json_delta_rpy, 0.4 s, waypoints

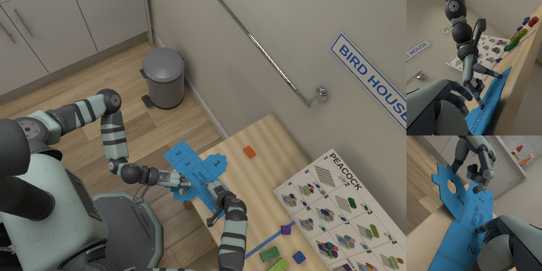R 473 -148 9, -2 1 -100, 14 99 1, 62, tips 13 -13 102, 13 87 104, 5 37 63, -9 34 56. L 398 -69 31, 45 -33 -83, -66 50 -56, 37, tips 13 -6 94, 13 -73 95, 5 -37 63, -8 -34 56. Base. Camera 264 -283 1135, 26 29 -92, 83 -55 6

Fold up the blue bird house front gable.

{"right": {"position": {"x": -2.2, "y": -2.7, "z": -7.8}, "rotation": {"roll": 0.2, "pitch": 1.3, "yaw": -0.4}, "grip": 0.73, "thumb": {"thumb_x": 0.0, "thumb_y": 4.7, "thumb_z": 2.1}, "index": {"index_x": 0.0, "index_y": 3.6, "index_z": -1.0}, "middle": {"middle_x": 0.0, "middle_y": 0.0, "middle_z": -0.1}, "ring": {"ring_x": -0.1, "ring_y": 0.1, "ring_z": 0.0}}, "left": {"position": {"x": 22.2, "y": -2.8, "z": 40.0}, "rotation": {"roll": -5.7, "pitch": -7.0, "yaw": -3.9}, "grip": 0.44, "thumb": {"thumb_x": -0.2, "thumb_y": -0.5, "thumb_z": 0.5}, "index": {"index_x": 0.0, "index_y": -0.2, "index_z": 0.4}, "middle": {"middle_x": 0.2, "middle_y": 0.6, "middle_z": 0.0}, "ring": {"ring_x": 0.0, "ring_y": 0.2, "ring_z": -0.6}}, "base": {"forward": 0.0, "left": 0.1, "turn_left": -0.1}}
